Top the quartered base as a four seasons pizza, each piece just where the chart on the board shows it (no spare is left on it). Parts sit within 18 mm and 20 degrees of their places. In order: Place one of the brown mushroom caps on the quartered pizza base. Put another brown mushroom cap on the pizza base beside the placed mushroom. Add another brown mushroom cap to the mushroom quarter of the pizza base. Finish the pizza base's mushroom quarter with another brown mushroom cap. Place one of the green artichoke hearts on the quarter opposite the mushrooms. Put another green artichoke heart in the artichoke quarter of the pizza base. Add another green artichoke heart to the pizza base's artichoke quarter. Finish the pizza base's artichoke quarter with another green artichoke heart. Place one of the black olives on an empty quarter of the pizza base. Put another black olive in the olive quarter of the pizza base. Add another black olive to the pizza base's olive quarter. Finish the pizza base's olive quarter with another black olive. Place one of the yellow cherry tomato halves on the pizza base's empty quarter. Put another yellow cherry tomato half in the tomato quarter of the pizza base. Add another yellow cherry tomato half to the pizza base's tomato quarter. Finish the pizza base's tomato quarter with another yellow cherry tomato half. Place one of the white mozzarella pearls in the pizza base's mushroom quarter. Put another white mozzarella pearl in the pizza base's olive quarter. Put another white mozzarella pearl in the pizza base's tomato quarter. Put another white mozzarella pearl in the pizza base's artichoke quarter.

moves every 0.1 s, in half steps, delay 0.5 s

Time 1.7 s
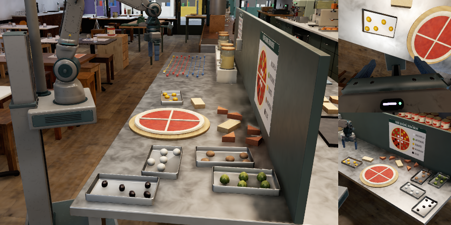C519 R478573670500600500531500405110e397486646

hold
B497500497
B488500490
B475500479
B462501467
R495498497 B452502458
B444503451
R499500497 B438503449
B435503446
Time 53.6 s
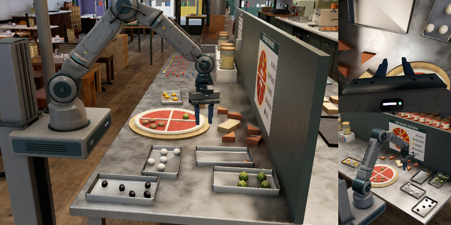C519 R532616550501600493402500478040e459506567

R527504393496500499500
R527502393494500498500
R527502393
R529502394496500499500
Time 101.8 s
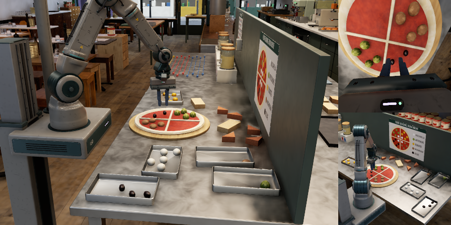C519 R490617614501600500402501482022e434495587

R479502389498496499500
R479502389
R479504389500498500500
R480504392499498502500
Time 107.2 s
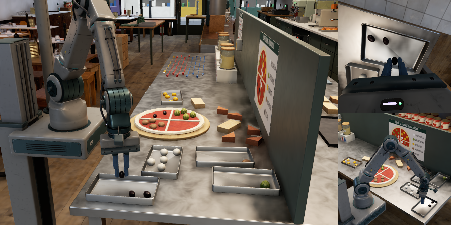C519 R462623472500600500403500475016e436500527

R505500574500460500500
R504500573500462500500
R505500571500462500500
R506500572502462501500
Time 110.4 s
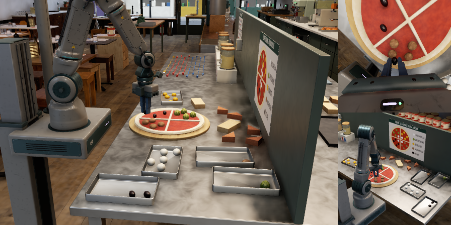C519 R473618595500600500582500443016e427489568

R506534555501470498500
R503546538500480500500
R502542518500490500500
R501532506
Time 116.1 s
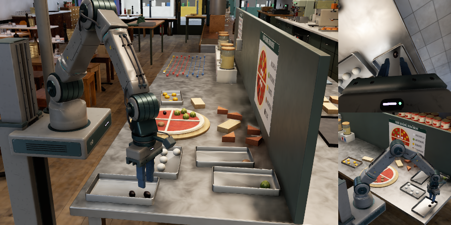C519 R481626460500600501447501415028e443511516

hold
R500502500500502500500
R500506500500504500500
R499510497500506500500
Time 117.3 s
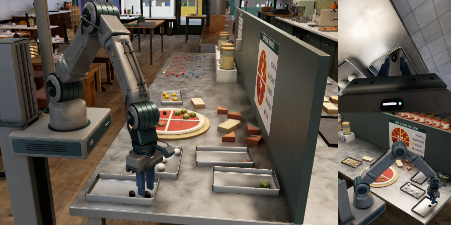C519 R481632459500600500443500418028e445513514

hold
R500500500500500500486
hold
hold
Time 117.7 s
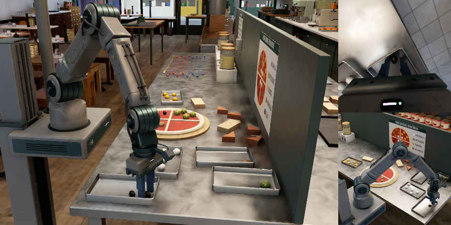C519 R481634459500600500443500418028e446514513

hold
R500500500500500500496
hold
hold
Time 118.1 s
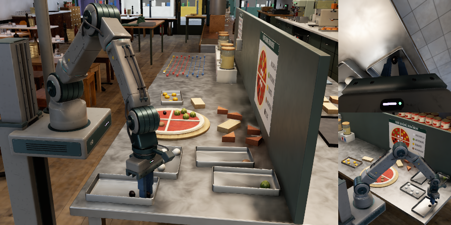C519 R481635459500600500443500418017e446515513

R500480500
R501456506
R500434529500490500500
R501430556500480500500
R503446584500470500500
R503468602500464500500
R503486609500462500500
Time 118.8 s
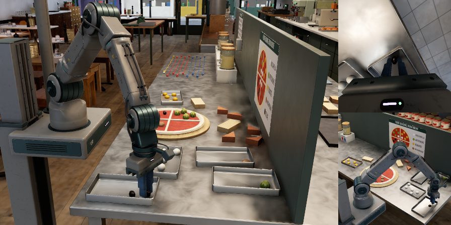C519 R481632459500600500443500418016e446514513

R503494609502460501500
R503500609502460501500
R502502608499460502500
R502500610500462500500
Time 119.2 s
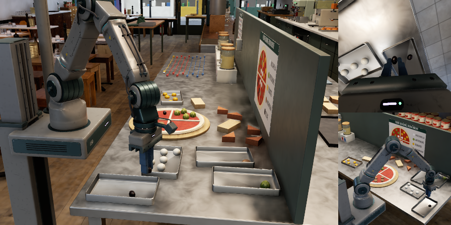C519 R482620472501600500457500410016e440504523

R503500609500462500500
R503500606502462501500
R502500608502460501500
R503500609500460500500
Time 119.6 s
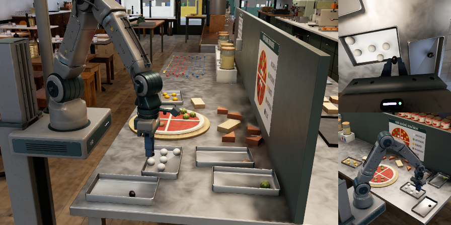C519 R482618492500600500481500402016e435497534

R503500609500460500500
R503500609500462500500
R504500607500462500500
R503500609502460501500
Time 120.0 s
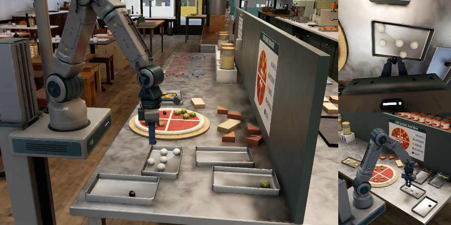C519 R483618518500600500513500401016e432493544

R503500609502460501500
R503500606500462500500
R503500606500462500500
R503500609502460501500
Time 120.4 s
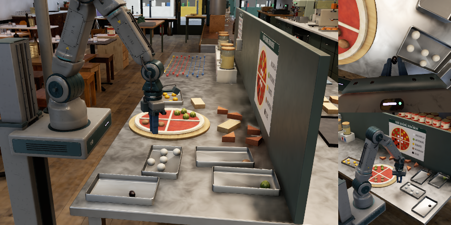C519 R484618541500600499541499409016e430490552

R503500609502460501500
R503500609500460500500
R503500609501462498500
R504500607501462498500
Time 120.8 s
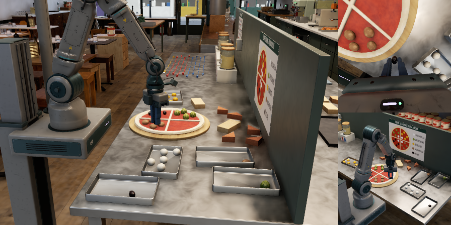C519 R485618561500600499563499422016e430490558

R504500607502460501500
R503500609502460501500
R503504609500460500500
R503508609500462500500
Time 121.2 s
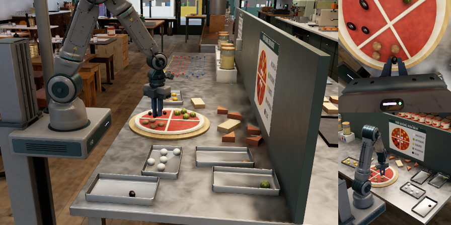C519 R485618587500600499585500447016e433491565

R504516604500462500500
R504532580501470498500
R502546554501480498500
R502544526
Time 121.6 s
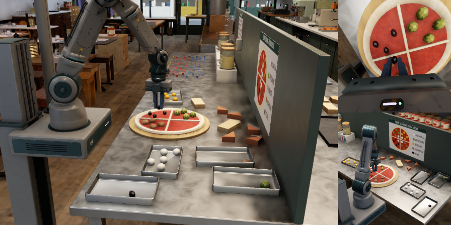C519 R486619610500600500596500473016e439494571

R502534508
R499522497502500501500
R498514499
hold
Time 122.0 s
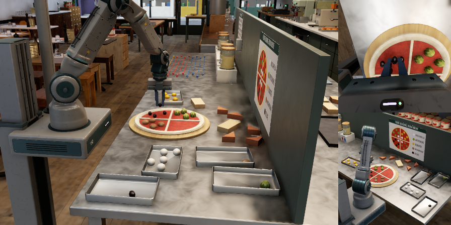C519 R487624630500600499600500498016e447500581

hold
hold
hold
R501500498500500500510
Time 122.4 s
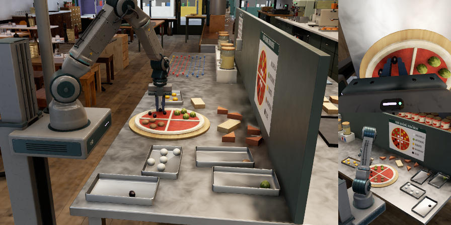C519 R487630632500600500600500500016e452504585

R501500498500500500505
hold
hold
R500490500
R498472499
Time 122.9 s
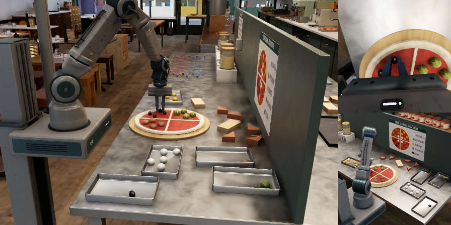C519 R487631632500600500600500500016e453505585

R501452513
R508434534503504499500
R513438562506506499500
R519456586508510498500
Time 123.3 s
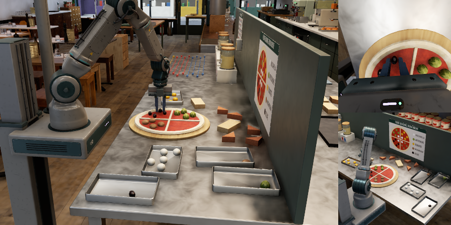C519 R487631632500600500600500500021e453505585

R522478602508510498519
R525492609510510500500
R525500609510512500500
R524506606511512498500
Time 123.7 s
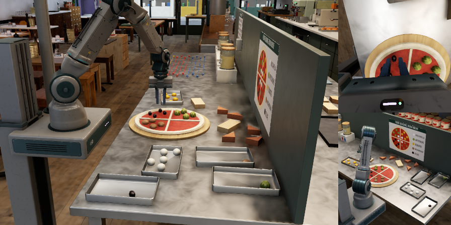C519 R488620637500600502600500498021e449502583

R524510606511510498500
R524512606511510498500
R526510607511512498500
R526506607509512497500
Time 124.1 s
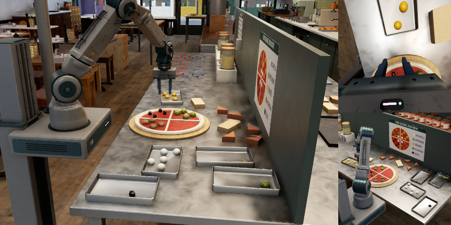C519 R493615658501600508600500491040e451506591

R526506607509512497500
R524508606511510498500
R522516602511510498500
R523530593511510498500
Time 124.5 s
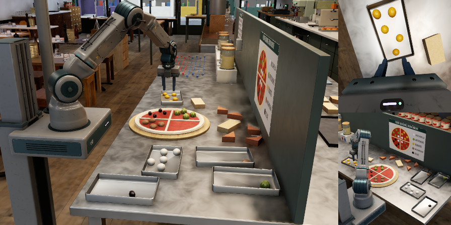C519 R498618681503599514598500483040e456516603

R518540570508508498500
R510542536504504498500
R503530509
R502514501
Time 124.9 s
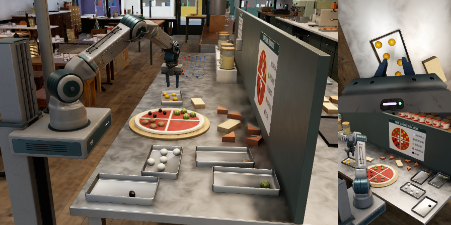C519 R503619703505598521597500475040e459530617

R501504498
hold
hold
hold
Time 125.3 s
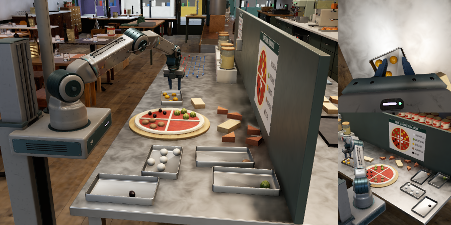C519 R506627715507597524595500470040e459545627

hold
R498504499
R497508498
R497510498
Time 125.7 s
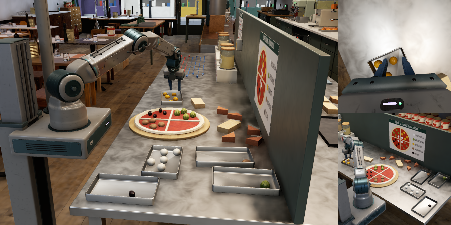C519 R506628715508597524595500470040e459546627

R496508499
R494508498
R494510498
R497510498
R500510500
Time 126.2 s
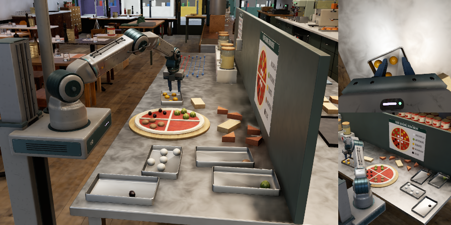C519 R506630715508597524595500470040e459546627

R501510498
R501510498
R501508498
R500508500
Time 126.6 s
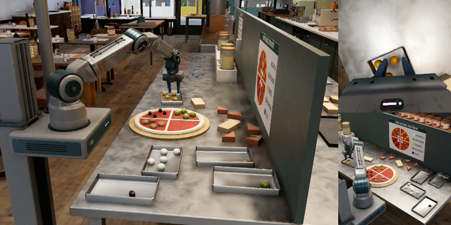C519 R505632715508597524595500470040e459546627

hold
R500502500
R500500500500500500484
hold
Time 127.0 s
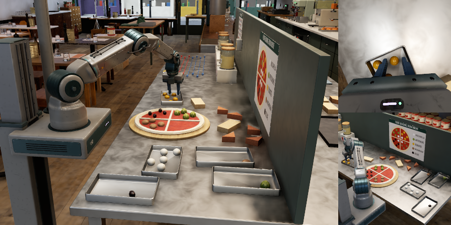C519 R505634715508597524595500470040e459547628

hold
hold
hold
R500500500500500500497
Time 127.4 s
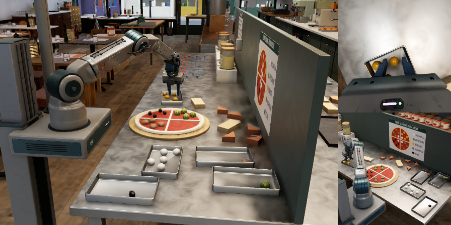C519 R505635715508597524595500470040e460547628

hold
hold
R499478497
R500456493
R501434474
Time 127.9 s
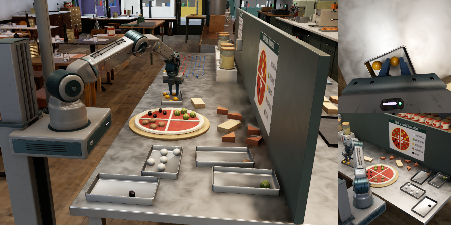C519 R505635715508597524595500470027e460547628

R503428449500502500500
R508440418
R509464397500502500500
R511486389
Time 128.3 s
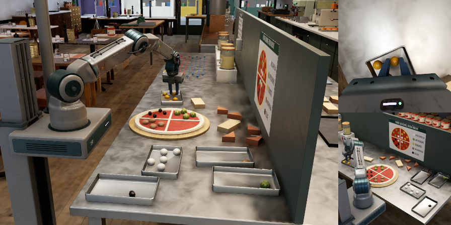C519 R505632715508597524595500470026e459547628

R512494387500502500500
R510498386
R510500386499504502500
R510502386
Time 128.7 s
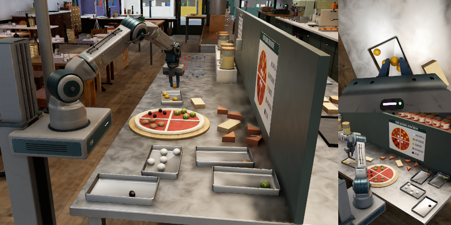C519 R506619702508597524595499469026e459532619

R512502387
R510500386500502500500
R510500386
R512500387499502502500
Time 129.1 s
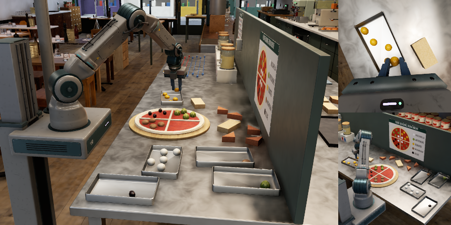C519 R508618678509596525595499468026e459518602

R512500387499504502500
R511500389
R509500387
R510502386500502500500
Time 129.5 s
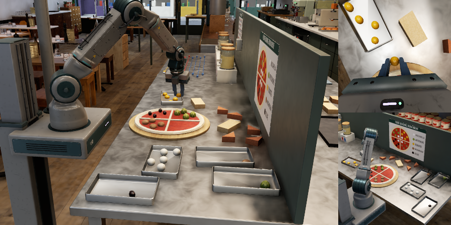C519 R510618654509596525594500466026e458510587

R512504387
R511510389497502501500
R509520395497504501500
R508536418
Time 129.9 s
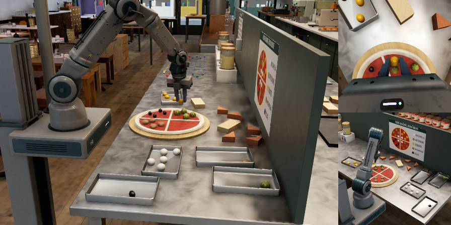C519 R513618630509596525593500464026e456505572

R506548448
R504546476
R502534494500500500500
R500522500
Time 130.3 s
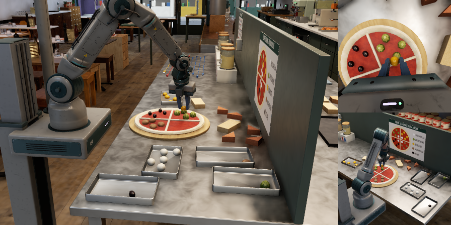C519 R515619609510597524593500463026e454503559

R500514500
R500506500
hold
hold
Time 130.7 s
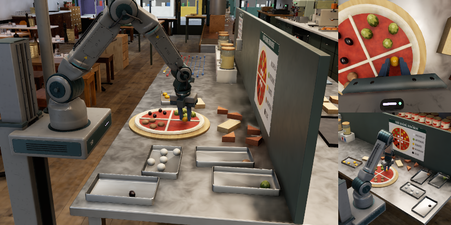C519 R516628597510597524592500462026e457506552

hold
hold
R500502500500500500507
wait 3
R500488500
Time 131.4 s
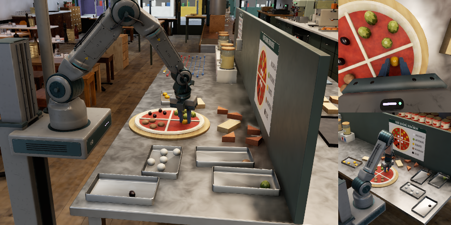C519 R516631597510597524592500462026e459508552

R500470500
R495450514
R491434538497500501500
R487438566493500503500
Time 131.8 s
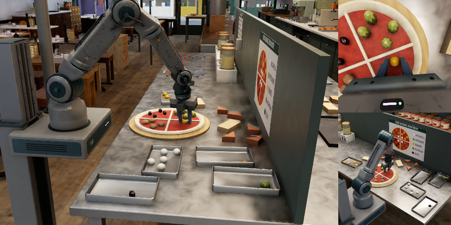C519 R516631597510597524592500462033e459508552

R482458590492500504500
R479480602492500504507
R479492605492500504500
R478500606491500503500
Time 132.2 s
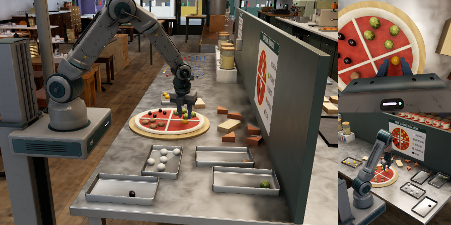C519 R516625598510597524592500462033e456505553

R478506606491500503500
R478510606492500504500
R479512605492500504500
R478510606491500503500
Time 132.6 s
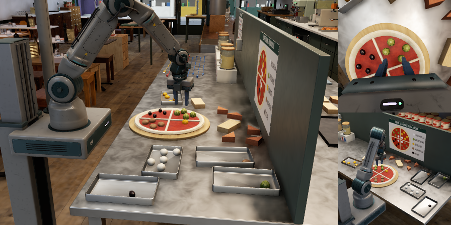C519 R512616615508598519592500462039e452501565

R478506606492500502500
R478504606493500503500
R479508605492500504500
R480520600492500504500
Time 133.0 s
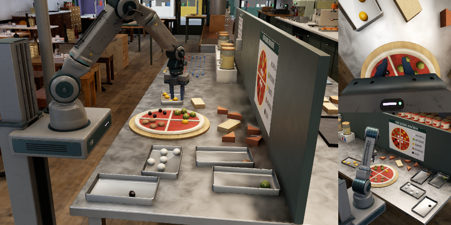C519 R507617640504599511592500462040e455505580

R481538591493500503500
R485546565494500501500
R493544532
R499532509
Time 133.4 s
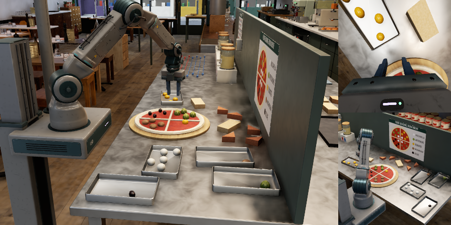C519 R503619663502600505592500462040e457513596

hold
hold
hold
R500500500
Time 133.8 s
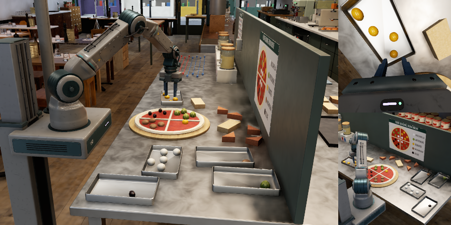C519 R499627679500600499592500462040e458525612

R500502500
R502506501
R502508501
R502510501
R502508501
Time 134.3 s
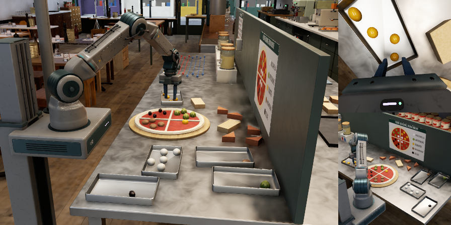C519 R499630680500600500592500462040e459527613

R500508500
R500510500
R500512500
R500510500
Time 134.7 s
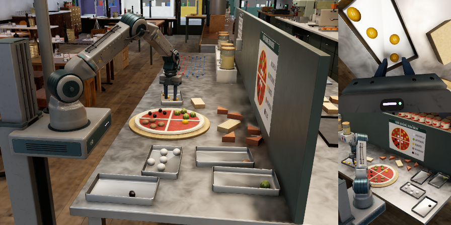C519 R499630680500600500592500462040e459528614

R498510499
R499508497
hold
hold
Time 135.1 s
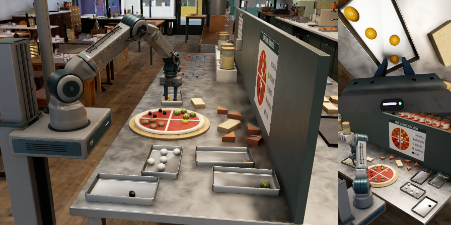C519 R499633680500600500592500462040e460529614

R500500500500500500484
hold
hold
hold
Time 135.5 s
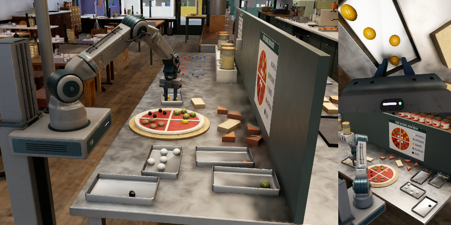C519 R499635680500600500592500462040e460530615

R500500500500500500496
hold
hold
R500480500
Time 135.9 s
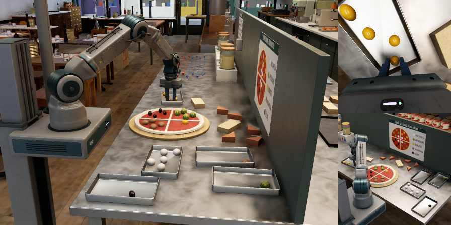C519 R500635680500600500592500462027e460530615

R501456496
R501434474500506500500
R500428447500514500500e486442449
R502442419500524500500
R504464399499530502500
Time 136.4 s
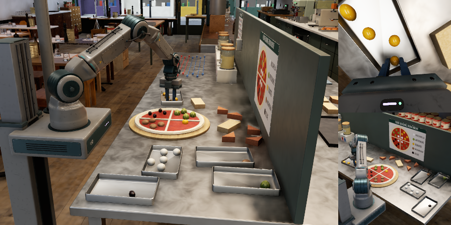C519 R500635680500600500592500462026e460530615

R505484390499532502500
R505494387500532500500
R503498386500534500500
R503500386499534502500
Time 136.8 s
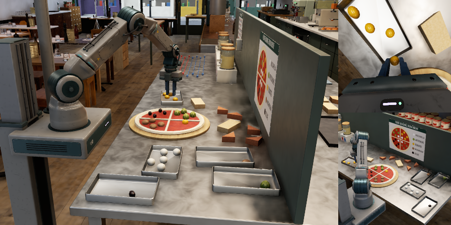C519 R500622673501600500590500455026e458522609

R505500387499534502500
R505500387500534500500
R503500389500532500500
R505500387500532500500
